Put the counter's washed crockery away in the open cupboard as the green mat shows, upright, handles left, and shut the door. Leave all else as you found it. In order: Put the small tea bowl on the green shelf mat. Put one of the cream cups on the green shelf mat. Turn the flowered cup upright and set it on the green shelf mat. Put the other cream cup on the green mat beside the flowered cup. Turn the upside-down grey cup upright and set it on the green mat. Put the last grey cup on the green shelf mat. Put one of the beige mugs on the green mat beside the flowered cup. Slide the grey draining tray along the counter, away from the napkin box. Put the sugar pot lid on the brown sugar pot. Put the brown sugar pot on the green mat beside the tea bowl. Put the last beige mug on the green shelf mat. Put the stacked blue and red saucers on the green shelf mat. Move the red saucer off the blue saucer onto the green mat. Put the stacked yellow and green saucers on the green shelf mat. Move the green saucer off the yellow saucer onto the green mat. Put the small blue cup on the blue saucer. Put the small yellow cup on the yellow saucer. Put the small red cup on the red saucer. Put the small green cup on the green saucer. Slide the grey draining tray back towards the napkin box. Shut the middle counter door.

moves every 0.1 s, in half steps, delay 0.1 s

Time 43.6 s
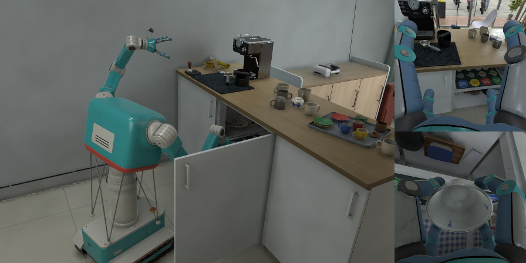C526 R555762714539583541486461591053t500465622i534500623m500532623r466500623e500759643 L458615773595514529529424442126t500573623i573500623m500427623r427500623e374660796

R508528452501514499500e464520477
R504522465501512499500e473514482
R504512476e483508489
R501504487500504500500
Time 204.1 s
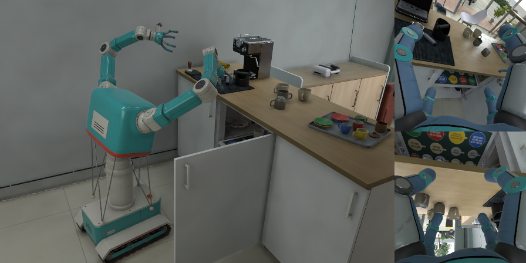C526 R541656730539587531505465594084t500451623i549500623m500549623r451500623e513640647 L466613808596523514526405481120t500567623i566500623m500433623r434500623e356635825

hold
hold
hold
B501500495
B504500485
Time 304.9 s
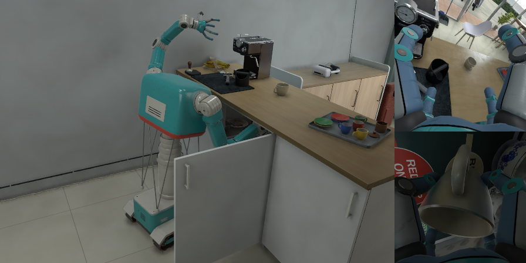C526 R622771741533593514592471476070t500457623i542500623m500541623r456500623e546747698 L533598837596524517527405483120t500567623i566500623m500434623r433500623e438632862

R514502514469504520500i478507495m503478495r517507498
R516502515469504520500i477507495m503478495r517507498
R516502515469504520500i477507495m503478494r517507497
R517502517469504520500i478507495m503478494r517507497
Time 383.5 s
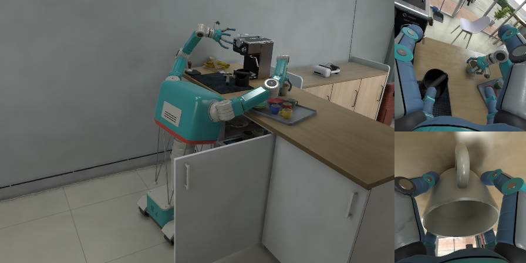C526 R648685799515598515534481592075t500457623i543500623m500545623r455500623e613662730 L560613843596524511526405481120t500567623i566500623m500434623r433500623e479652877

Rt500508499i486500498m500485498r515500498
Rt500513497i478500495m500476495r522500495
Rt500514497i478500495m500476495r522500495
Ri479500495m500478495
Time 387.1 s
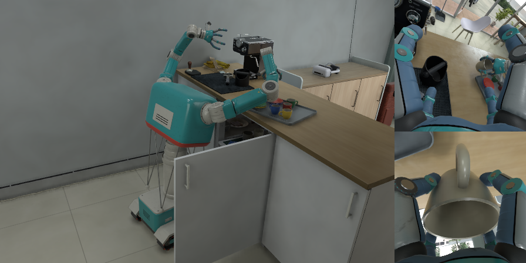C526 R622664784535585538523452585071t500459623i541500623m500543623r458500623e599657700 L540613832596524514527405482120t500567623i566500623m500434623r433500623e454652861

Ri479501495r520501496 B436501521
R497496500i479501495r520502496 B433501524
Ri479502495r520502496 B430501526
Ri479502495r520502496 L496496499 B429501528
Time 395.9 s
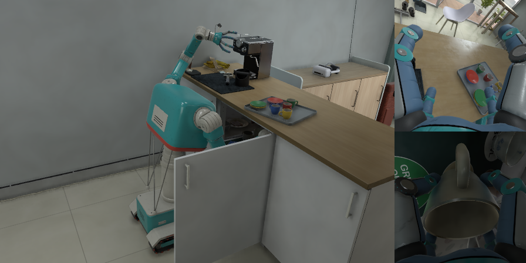C526 R634769712551582525585457469070t500459623i541500623m500543623r458500623e549763676 L560613812597524498523405478120t500567623i566500623m500434623r433500623e484652857

R503498500496500504500i479504495m501478495r520504496
R509500503490502510500i479504495m501478495r520504496
R514502505485502516500i479504495m501478495r520504496
R519502507479504519500i479504495m501478495r520504496
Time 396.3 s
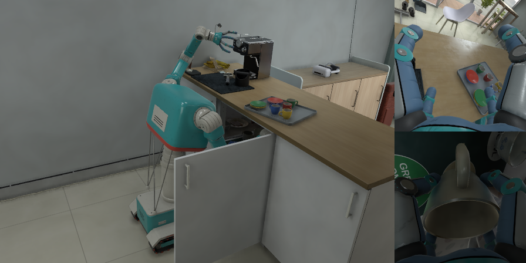C526 R635770712547586521586459470070t500459623i541500623m500543623r458500623e552762677 L560613812597524498523405478120t500567623i566500623m500434623r433500623e484652857

R523504508476504522500i479504495m501478495r520504496
R524504509476504524500i479504495m501478495r520504496
R524506509475504526500i479504495m501478495r520504496
R524506509475504523500i479504495m501478495r520504496
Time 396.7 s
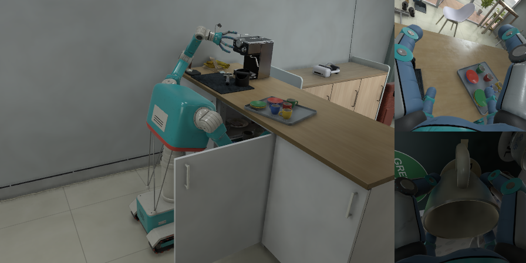C526 R640772714532595504592470474070t500459623i541500623m500543623r458500623e564755682 L560613812597524498523405478120t500567623i566500623m500434623r433500623e484652857

R523506508479504519500i479504495m501478495r520504496
R519508507483502514500i479504495m501478495r520504496
R514510505489502512500i479504495m501478495r520504496
R509510503494500506500i479504495m501478495r520504496
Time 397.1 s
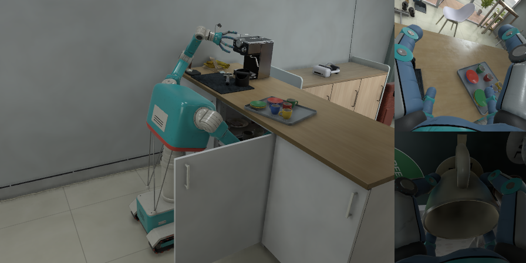C526 R644775715519598489595479476070t500459623i541500623m500543623r458500623e574747687 L560613812597524498523405478120t500567623i566500623m500434623r433500623e484652857

R504508501499500501500i479504495m501478495r520504496
R500506500i479504495m501478495r520504496
R499504501i479504495m501478495r520504496
Ri479504494m501478495r520504496
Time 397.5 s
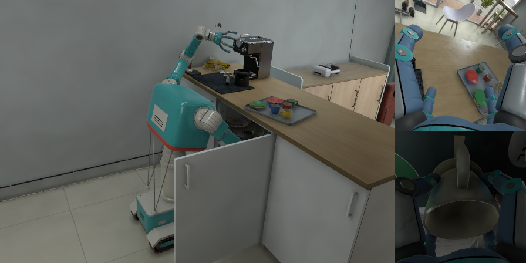C526 R645777716517598487595480476070t500459623i541500623m500543623r458500623e575745689 L560613812597524498523405478120t500567623i566500623m500434623r433500623e484652857

Ri479504495m501478495r520504496
Ri479504495m501478495r520504496
Rt500511498i481503496m501480496r518503497
Rt500505499i491502499m500491499r508502499
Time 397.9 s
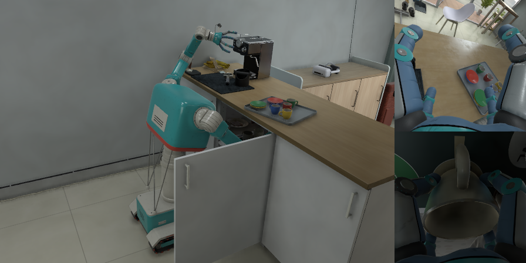C526 R645777716517598487595480476070t500459623i541500623m500543623r458500623e575745689 L560613812597524498523405478120t500567623i566500623m500434623r433500623e484652857

Rt500499500i501500500m500501500r499500500
Rt500498500i502500500m500502500r498500500
Rt500497500i503500500m500502500r498500500
R499498499t500496500i504500500m500503500r497500500
Rt500491500i510500500m500509500r491500500
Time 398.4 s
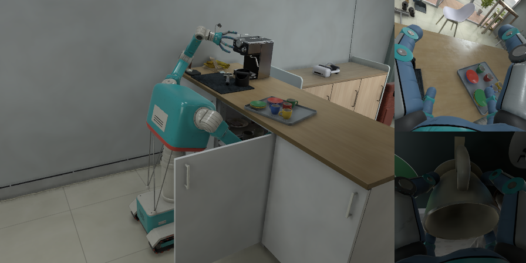C526 R645777716517598487595481476076t500456623i543500623m500546623r455500623e575745689 L560613812597524498523405478120t500567623i566500623m500434623r433500623e484652857

Rt500489500i512500500m500511500r489500500
Rt500491500m500508500
hold
hold
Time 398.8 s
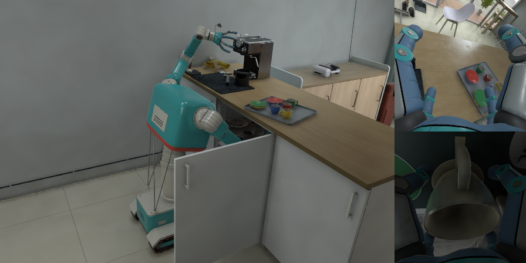C526 R645777716517598487595480476097t500445623i555500623m500556623r445500623e575745689 L560613812597524498523405478120t500567623i566500623m500434623r433500623e484652857

hold
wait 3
R499494499501500496500
R499492499505498489500
R497492500511498480500
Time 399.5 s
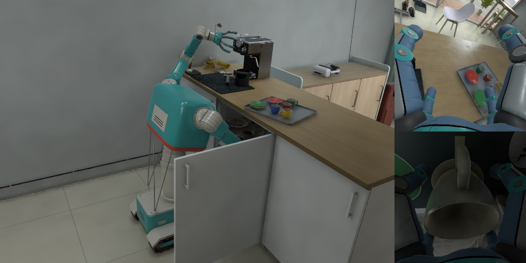C526 R645777716518598488595479476098t500445623i555500623m500556623r444500623e575745688 L560613812597524498523405478120t500567623i566500623m500434623r433500623e484652857

R496490499515496476500
R494486497519496471500
R494482497521496470500
R493478496524496473500
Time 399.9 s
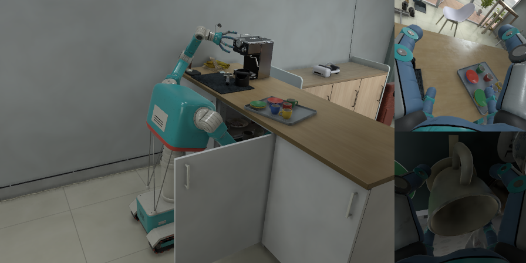C526 R645775716535594498591466475098t500445623i555500623m500556623r444500623e568752684 L560613812597524498523405478120t500567623i566500623m500434623r433500623e484652857

R490474496525496474500
R480472492524496476500
R469472486521496478500
R456476482517496483500
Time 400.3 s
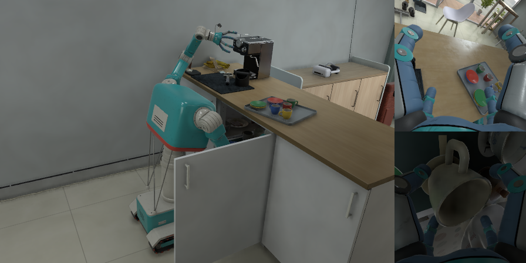C526 R643770715552584515583453470098t500445623i556500623m500556623r444500623e558759679 L560613812597524498523405478120t500567623i566500623m500434623r433500623e484652857

R446480478511498486500
R446484478505498489500
R452488481504500493500
R467492488503500494500
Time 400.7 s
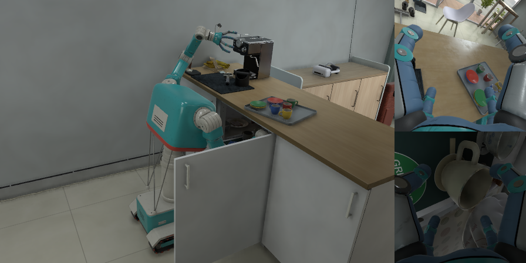C526 R633766711561576523578447467098t500445623i556500623m500556623r444500623e545765674 L560613812597524498523405478120t500567623i566500623m500434623r433500623e484652857

hold
R499496499500500500500
hold
hold
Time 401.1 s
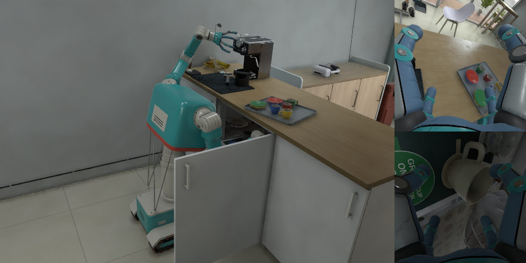C526 R629765709563574524577446467098t500445623i556500623m500556623r444500623e541766672 L560613812597524498523405478120t500567623i566500623m500434623r433500623e484652857

B496500501
B488500502
B477500504
B466500505
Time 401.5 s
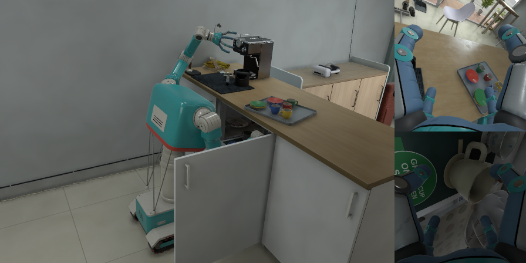C526 R626765708562574525577446467098t500445623i556500623m500556623r444500623e537766670 L557613811597524498523405478120t500567623i566500623m500434623r433500623e478652855

B457500506
B449500508
B442500510
B436501512
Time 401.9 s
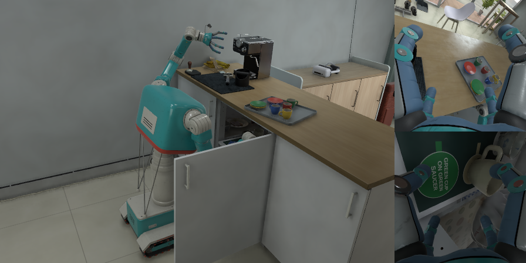C526 R612765703562574525578446468098t500445623i556500623m500556623r444500623e524766664 L541613804597524500524405479120t500567623i566500623m500434623r433500623e463652847

B434501514
B432500516
B434501517
B438501515
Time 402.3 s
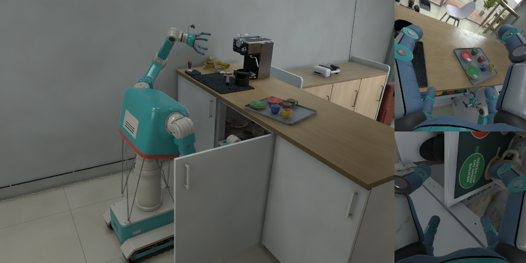C526 R588765693561574527579446471098t500445623i556500623m500556623r444500623e502766651 L513613792597524502524405479120t500567623i566500623m500434623r433500623e435652833

R500500500 B442501517
B449501516
B457501516
B467501515
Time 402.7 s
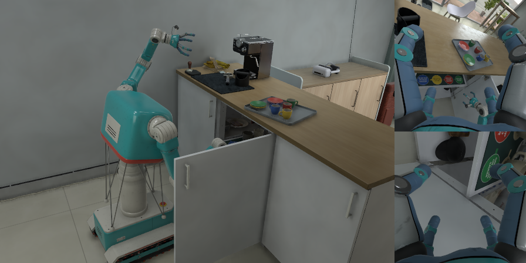C526 R565765681561574529579446472098t500445623i556500623m500556623r444500623e478766637 L489613779597524505524405480120t500567623i566500623m500434623r433500623e408652817

B479502514
B490502513
hold
hold
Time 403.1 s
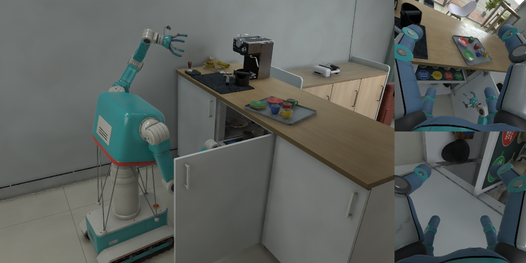C526 R559765680560574530580446474098t500445623i556500623m500556623r444500623e474766635 L481613776597524506525405480120t500567623i566500623m500434623r433500623e401652814

hold
hold
hold
hold
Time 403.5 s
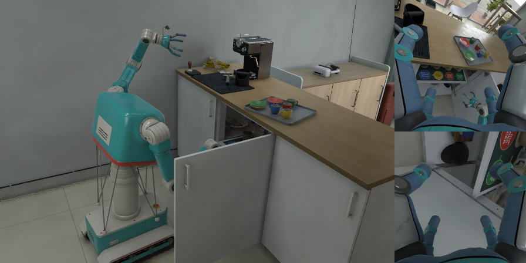C526 R559765681560574530580446474098t500445623i556500623m500556623r444500623e474766635 L479613777597524507525405480120t500567623i566500623m500434623r433500623e399652814

hold
B500500500
R500496503500498500500
R500490514501494499500
